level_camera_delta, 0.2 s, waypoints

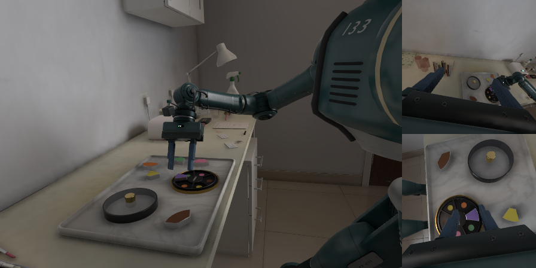R -72 268 650, -11 87 -47, -98 -1 22, 45. L -63 -90 302, -73 47 49, 53 -8 85, 110. Base. Camera 332, -2 27 96, 100 6 0

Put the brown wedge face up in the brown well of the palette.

R502485461500515500500 L500500500 B500500500
